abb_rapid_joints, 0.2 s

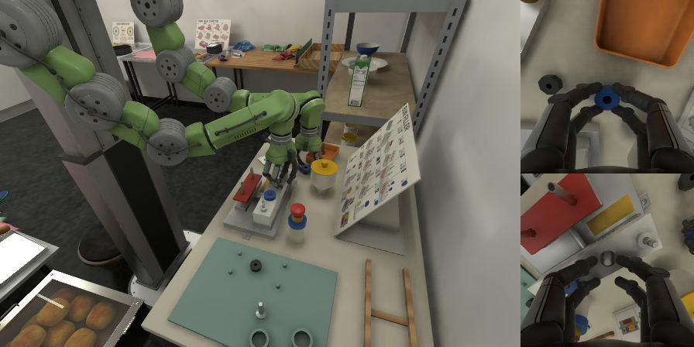R joints -34 28 3 75 130 135 104, 494 84 96, 0 0 -100, 50 87 0, 25, tips 18 -20 147, 18 20 147, -18 19 146, -18 -19 146. L joints 8 5 38 50 143 112 -45, 539 264 29, 0 0 -100, 100 0 0, 11, tips 19 13 145, 18 -14 145, -18 -12 145, -18 13 145. Torso joints 787. Camera 682 -530 633, -31 72 -62, 93 35 -5
T_ROB_R: MoveAbsJ [-34.3,27.6,3.5,75.1,129.7,134.8,104.0], vmax, fine, tool0;
T_ROB_R: g_MoveTo 24.7;
T_ROB_R: Set_thumb [18.3,-20.4,146.8];
T_ROB_R: Set_index [18.4,20.3,146.8];
T_ROB_R: Set_middle [-18.4,19.0,146.2];
T_ROB_R: Set_ring [-18.4,-18.7,146.3];
T_ROB_L: MoveAbsJ [8.3,5.0,37.6,49.7,143.5,112.4,-44.8], vmax, fine, tool0;
T_ROB_L: g_MoveTo 11.5;
T_ROB_L: Set_thumb [18.6,13.1,145.0];
T_ROB_L: Set_index [18.4,-14.3,145.2];
T_ROB_L: Set_middle [-18.4,-12.3,144.9];
T_ROB_L: Set_ring [-18.4,13.4,145.5];
Set_torso [787.2];

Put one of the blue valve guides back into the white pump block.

T_ROB_R: MoveAbsJ [-34.4,27.6,3.9,75.3,128.9,135.9,103.3], vmax, fine, tool0;
T_ROB_R: g_MoveTo 25.1;
T_ROB_R: Set_thumb [18.3,-20.1,146.0];
T_ROB_R: Set_index [18.4,20.6,147.0];
T_ROB_R: Set_middle [-18.4,19.9,146.2];
T_ROB_R: Set_ring [-18.4,-20.3,146.2];
T_ROB_L: MoveAbsJ [8.3,4.5,38.4,50.1,143.0,113.3,-45.3], vmax, fine, tool0;
T_ROB_L: g_MoveTo 0.0;
T_ROB_L: Set_thumb [18.3,5.9,141.7];
T_ROB_L: Set_index [18.4,-0.8,139.6];
T_ROB_L: Set_middle [-18.4,-0.9,140.0];
T_ROB_L: Set_ring [-18.4,-1.5,139.5];
